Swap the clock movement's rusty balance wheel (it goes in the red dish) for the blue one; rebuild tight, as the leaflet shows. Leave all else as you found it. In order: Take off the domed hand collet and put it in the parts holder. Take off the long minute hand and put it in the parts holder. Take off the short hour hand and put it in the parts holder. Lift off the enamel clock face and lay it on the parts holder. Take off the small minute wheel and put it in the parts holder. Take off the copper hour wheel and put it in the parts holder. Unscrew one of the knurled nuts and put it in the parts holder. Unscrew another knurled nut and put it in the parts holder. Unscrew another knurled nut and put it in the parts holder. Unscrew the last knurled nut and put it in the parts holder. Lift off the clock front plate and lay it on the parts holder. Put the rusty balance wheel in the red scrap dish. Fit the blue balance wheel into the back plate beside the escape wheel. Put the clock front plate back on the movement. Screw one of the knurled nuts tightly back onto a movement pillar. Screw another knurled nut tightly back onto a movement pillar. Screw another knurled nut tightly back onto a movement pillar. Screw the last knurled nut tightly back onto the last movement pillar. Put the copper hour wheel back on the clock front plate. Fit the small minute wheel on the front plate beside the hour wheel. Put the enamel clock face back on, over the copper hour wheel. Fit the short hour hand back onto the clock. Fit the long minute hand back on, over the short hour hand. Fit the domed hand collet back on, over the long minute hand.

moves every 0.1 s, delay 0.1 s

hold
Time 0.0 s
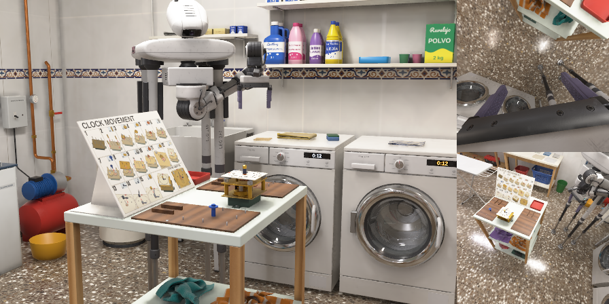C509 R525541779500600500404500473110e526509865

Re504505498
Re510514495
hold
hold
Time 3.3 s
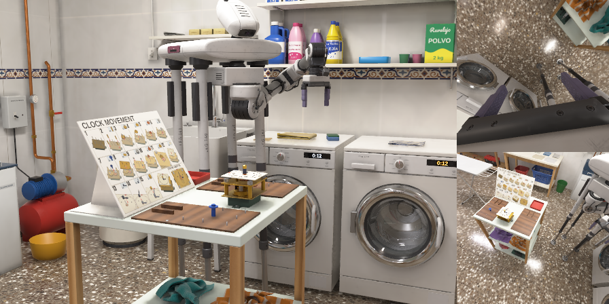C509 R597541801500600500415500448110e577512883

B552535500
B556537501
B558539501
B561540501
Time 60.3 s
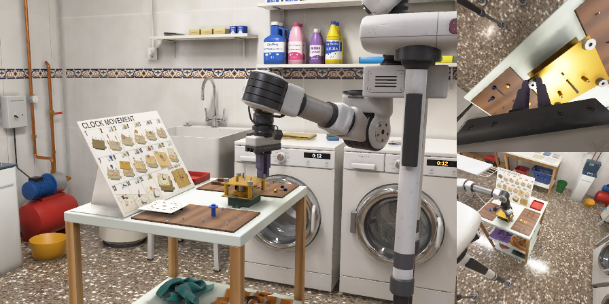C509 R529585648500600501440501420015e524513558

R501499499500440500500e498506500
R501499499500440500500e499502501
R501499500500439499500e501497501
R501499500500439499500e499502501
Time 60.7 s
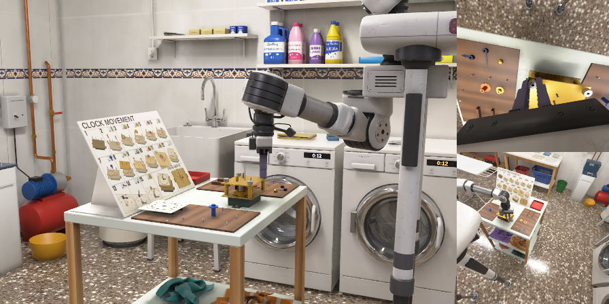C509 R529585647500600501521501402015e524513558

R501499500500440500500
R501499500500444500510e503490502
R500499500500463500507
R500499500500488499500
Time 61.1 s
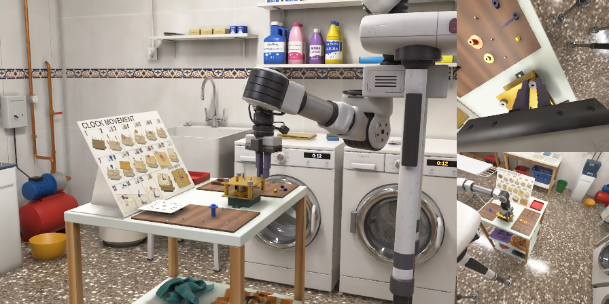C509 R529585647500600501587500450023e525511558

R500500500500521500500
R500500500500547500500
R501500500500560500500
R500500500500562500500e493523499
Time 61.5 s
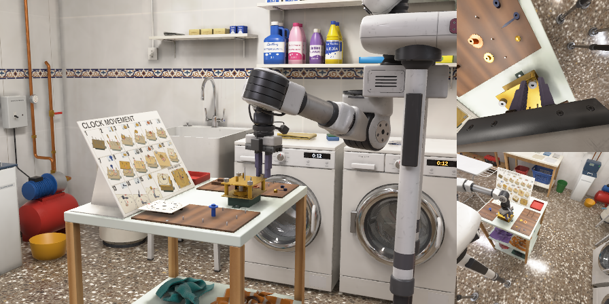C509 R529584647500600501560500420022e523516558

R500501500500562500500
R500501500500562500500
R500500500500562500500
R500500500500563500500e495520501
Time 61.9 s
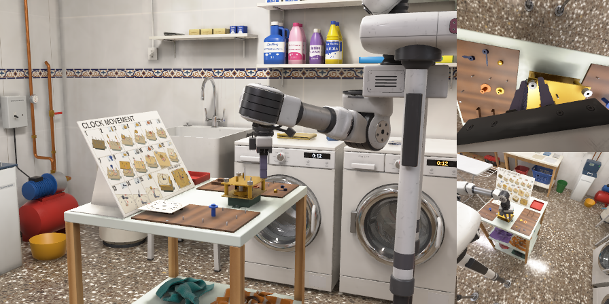C509 R529584647500600501467501406022e521524557

R500500500500563500500
R500500500500562500500
R500500500500562500500
R501500500500562500500
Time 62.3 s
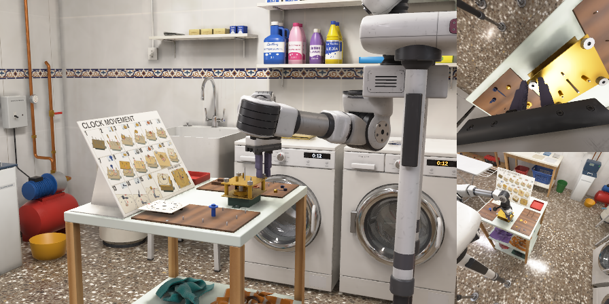C509 R529584647500600500410500456022e519531558

R500500500500562500500e497517501
R500500500500562500500
R500500501500562500500
R500500500500562500500
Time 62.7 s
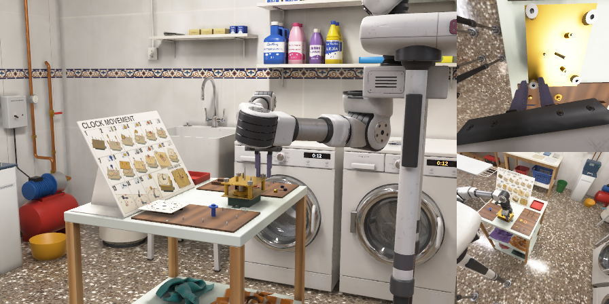C509 R529584647500600500409500541022e518538559

R500501500500562500500e501495498
R500501500500562500500
R500500500500562500500
R500500500500563500500e500500499
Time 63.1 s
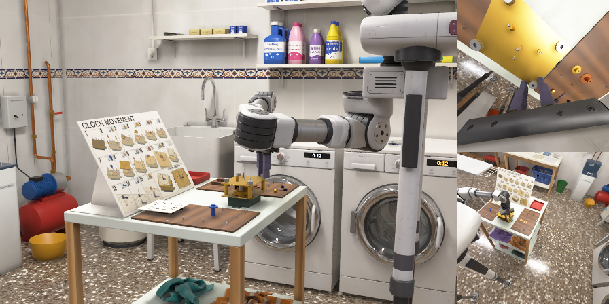C509 R529584647500600501473499596022e518538559

R500500500500562500500e501493499
R500500499500562500500
R500500500500562500500
R500500500500562500500
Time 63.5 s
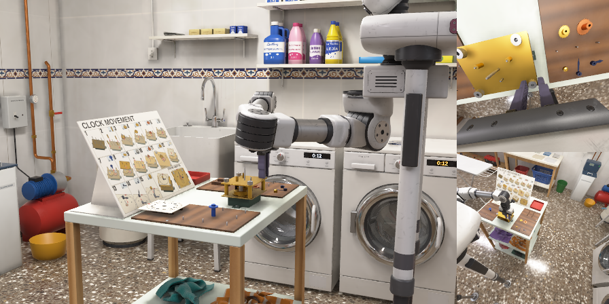C509 R529584647500600501557499582022e518539558

R501500500500562500500
R501500500500559500478
R500500500500538500500
R499500501500515500500
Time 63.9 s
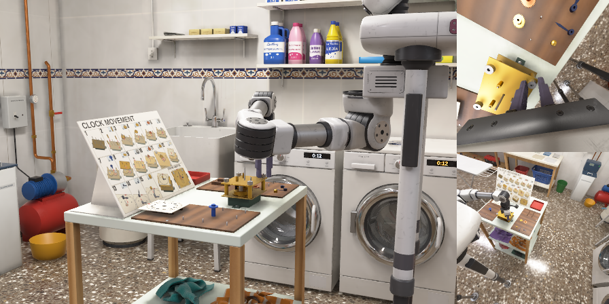C509 R530584647500600501599500513022e517543559

hold
R500500500
hold
hold
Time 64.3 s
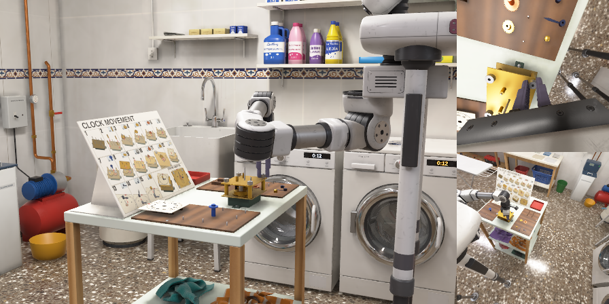C509 R529584648500600501600500507014e517543559

hold
R501500500500476500500
R501500500500451500500
R501500500499438500500
R501500500499438500500
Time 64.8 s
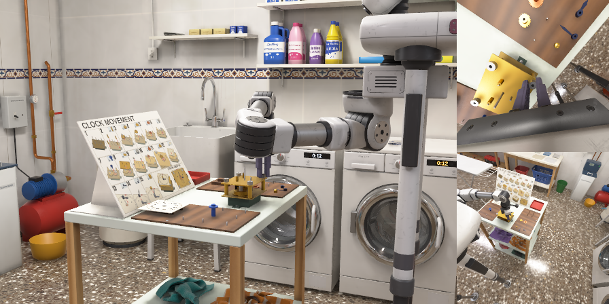C509 R529584648500600501582500557014e518540559

R501500500500437500500
R501500500500437500500
R501500500500437500500
R501500500500438500500
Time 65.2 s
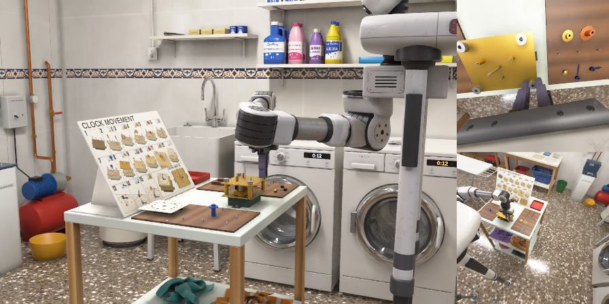C509 R529584647500600500508500600014e519533558

R501500500500438500500
R501500500500438500500e503486497
R501500500500437500500
R501500500500437500500
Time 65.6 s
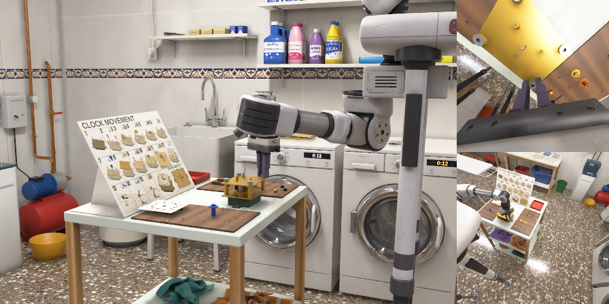C509 R529584647500600500428500570014e520527558

R501499500500437500500
R500499500500438500500
R500499500500438500500
R500499500500438501500
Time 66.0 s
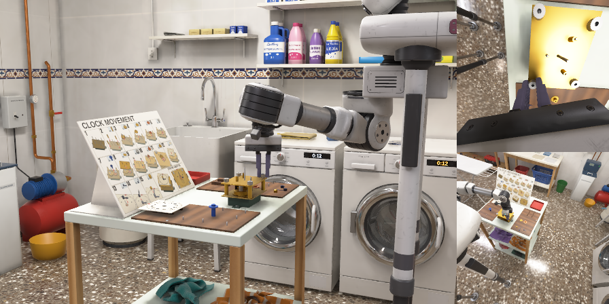C509 R529584647501600500401501489014e522519558

R500499500500438501500
R500499500500438500500e504487500
R500499500500438500500e500500499
R500499500500437500500
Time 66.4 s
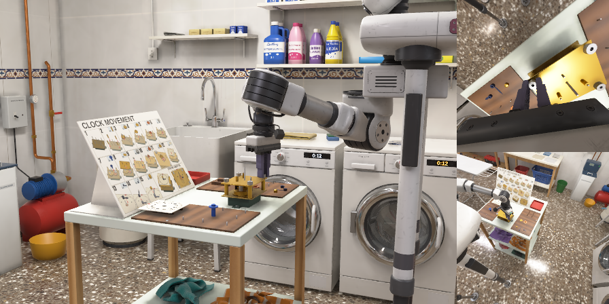C509 R529584647500600500445500416014e524514558

R500499500500437500500e500501499
R500499500500438501500e500500499
R500499500500438500500e499503500
R500499500500438500500e499502500
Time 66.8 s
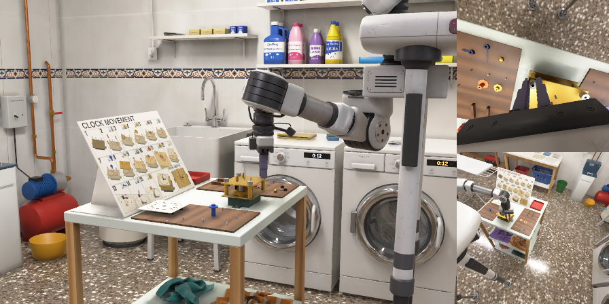C509 R529584648500600500530500405014e524514558

R500499500500438500500
R500499500500442500510e505486502
R500499500500462500507
R500499500500488500500
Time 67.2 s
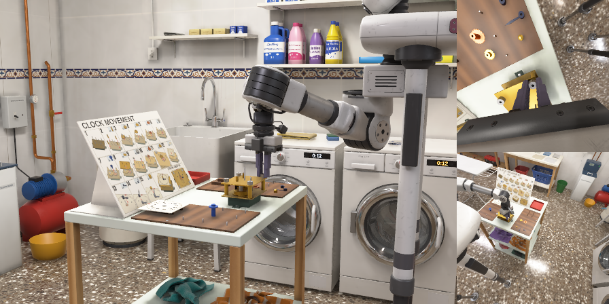C509 R529584648500600501587500451014e525510558

R500499500500521500500
R500499500500547500500
R500500500500560500500
R500501500500562500500e493523498
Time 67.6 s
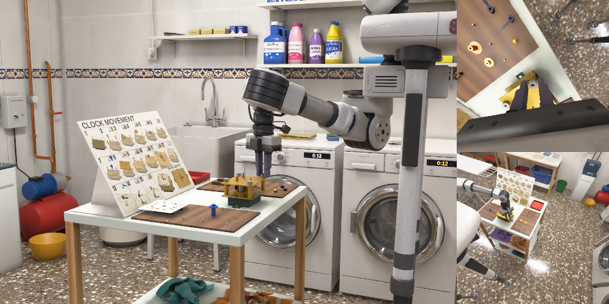C509 R529584648500600501551500414021e523515558

R500501500500562500500
R501501500500562500500
R501500500500562500500
R500500500500562500500e495519499
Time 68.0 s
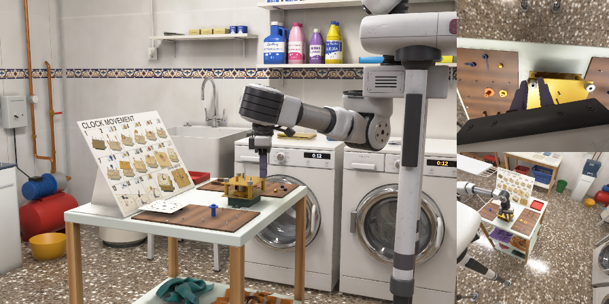C509 R530584648500600501467501406021e521523557

R500500500500562500500
R500500500500562500500
R500500500500563500500
R500500500500563500500e496519501
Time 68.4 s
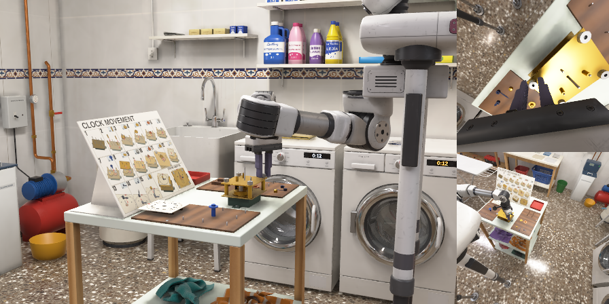C509 R529584648500600501406501466021e519530558

R500501500500562500500
R500501500500562500500
R500500500500562500500
R501500500500562500500
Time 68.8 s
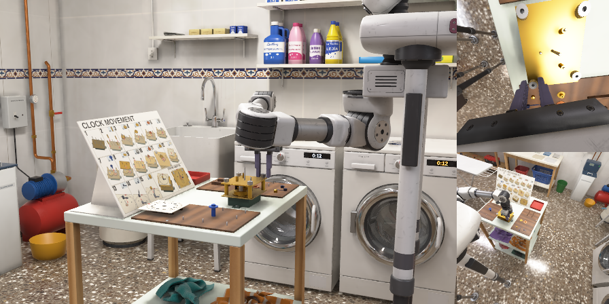C509 R529584647500600500414500551021e518537559

R500500500500562500500e501495498
R500500500500562500500
R500499499500562500500
R500500500500562500500e499507501
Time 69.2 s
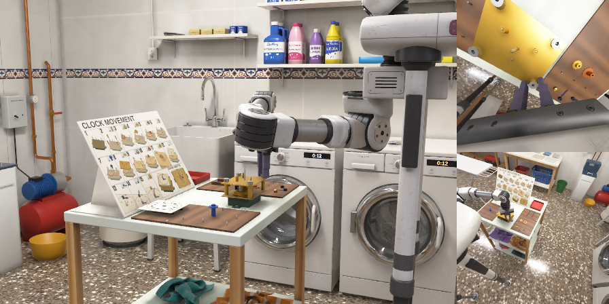C509 R529584647500600501495499600021e518538559

R500501500500562500500e501493499
R500500500500562500500
R500500500500562500500
R500500500500562500500
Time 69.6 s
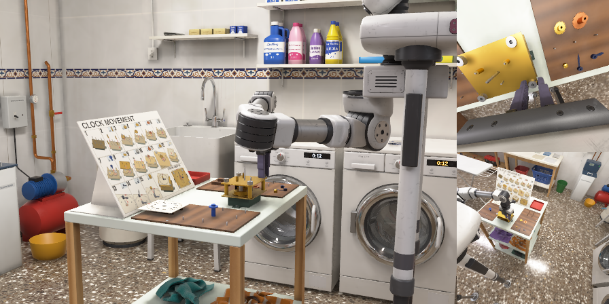C509 R529584647500600501566499576021e518538559

R500500500500562500500
R500500500500559500479
R500500500500538500500
R500500500500515500500
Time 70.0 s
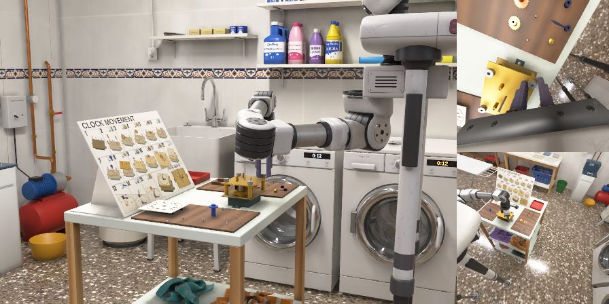C509 R529584647500600501600500510018e517543559

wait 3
R501500500500500500500
hold
hold
R501500500500475500500
R501500500500451500500
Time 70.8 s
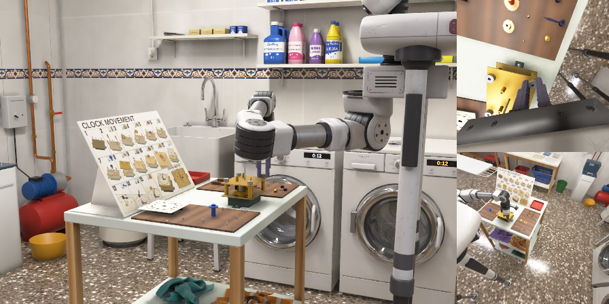C509 R529584647500600501600500510015e517542559

R501500500500439500500
R501500500500438500500
R501500500500437500500
R501500500500438500500
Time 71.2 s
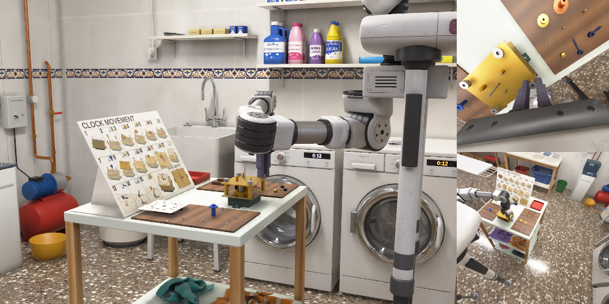C509 R529584647500600501558500581014e518536558

R501500500500438499500
R500500500500438499500
R500500500500438500500
R500499500500438500500
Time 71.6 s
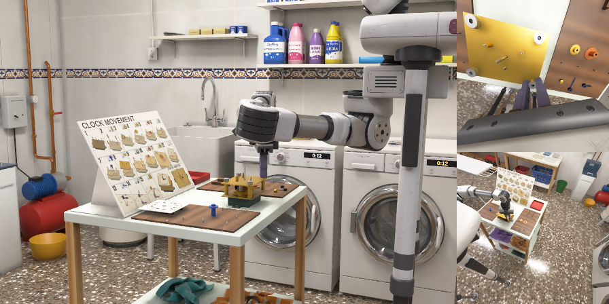C509 R529584648500600501464499593014e519530558

R500499500500437500500e503486499
R500499500500437500500
R500499499500438500500
R500499499500438500500
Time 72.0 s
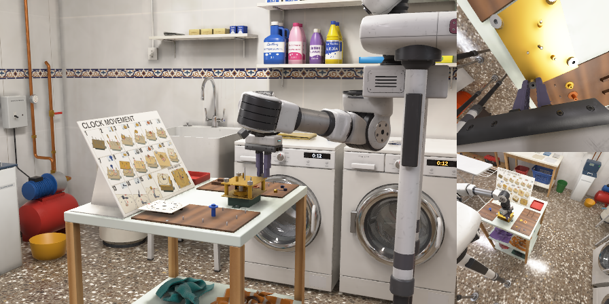C509 R529584648500600501409500542014e521523558

R500499499500438500500
R500499499500438500500
R500499499500438500500
R500499499500438500500e503491501
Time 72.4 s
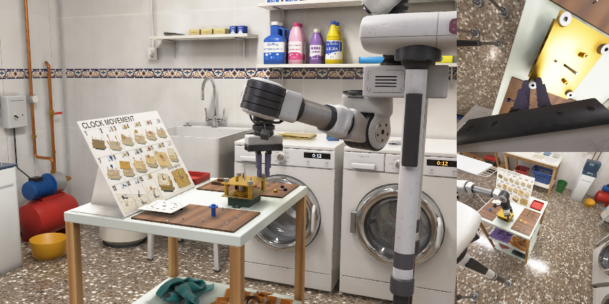C509 R529584648500600501410500457014e523515558

R500499499500438500500e501498501
R500499499500438500500
R501499500500437500500e500499500
R501499500500437500500e499501501
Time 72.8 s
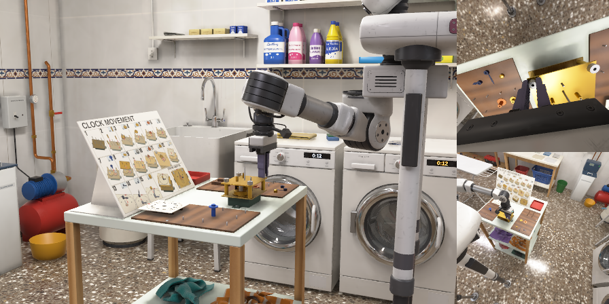C509 R529584648500600501476501403014e524513558

R501499500500438499500e498506500
R501499500500438499500e500500500
R500499500500438500500
R500499500500442500510e505483502
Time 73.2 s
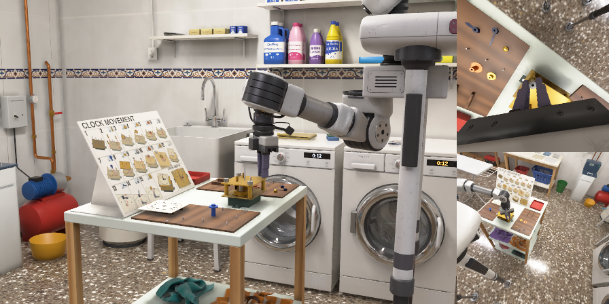C509 R529584647500600500560500420014e524512558

R500499500500462500507
R500499500500488500500
R500499500500521500500
R500500500500547500500
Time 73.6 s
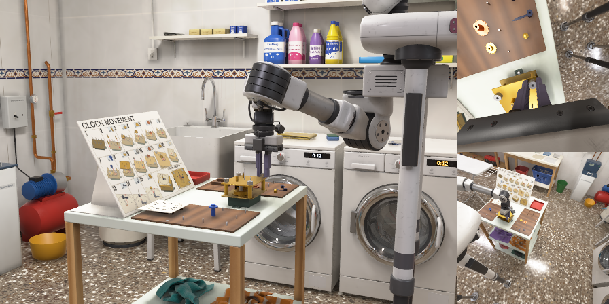C509 R529584647500600500586500450024e525510559

R500500500500560500500e493523497
R501500500500562500500
R501500500500562500500
R500501500500562500500
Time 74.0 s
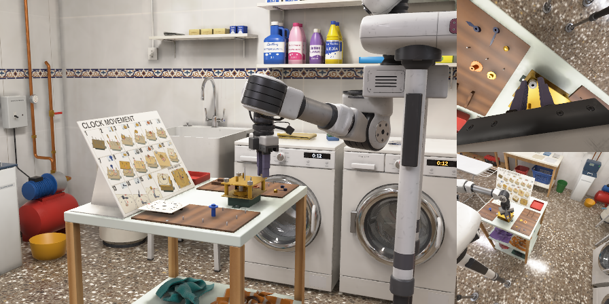C509 R529584647500600501511501401021e522519557

R500500500500562500500e494522500
R500500500500562500500
R500500500500563500500
R500501500500563500500
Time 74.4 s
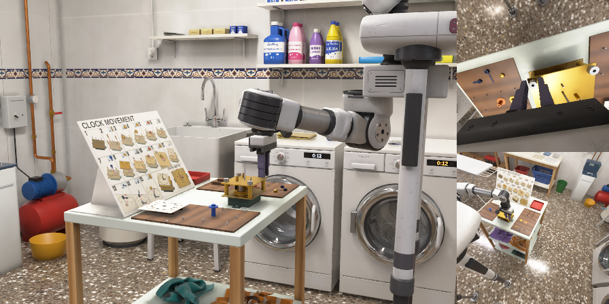C509 R529584647500600501438501421021e520527557

R500500500500562500500
R500500500500562500500e496519504
R500500500500562500500
R500501500500562500500
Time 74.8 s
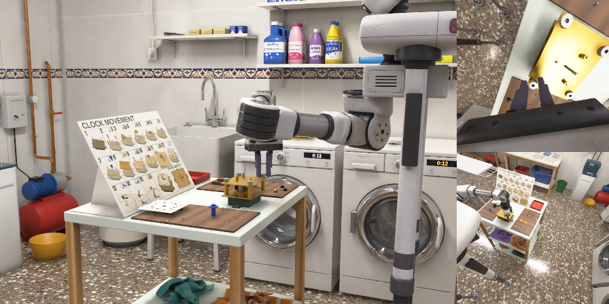C509 R529584647500600501400500498021e519535558

R500500500500562500500
R501500500500562500500
R500500500500562500500e500498501
R500500500500562500500e501493499
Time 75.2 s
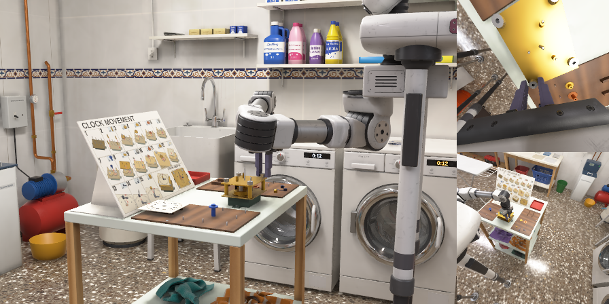C509 R529584647500600501434500575021e518538559

R500500500500562500500
R500500500500562500500e499505501
R499500500500562500500e500497500
R500500500500562500500
